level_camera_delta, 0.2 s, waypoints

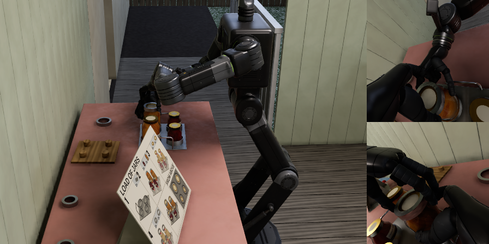R -139 950 2003, 38 41 -83, -91 0 -42, 70, tips 15 10 125, 24 96 125, 7 94 125, -11 42 56, -22 41 51. L -134 899 1994, 1 100 0, 64 0 -77, 82, tips 12 1 124, 24 -95 126, 6 -95 125, -10 -40 64, -22 -40 57. Base. Camera 1026, 0 44 90, 100 -1 0

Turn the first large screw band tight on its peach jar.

R501501500500500500485t502528496i499483501m499484499r500500500l501499501 L500499501500452501500t503500500i500500500m500500500r500500501l501500502 B500500500
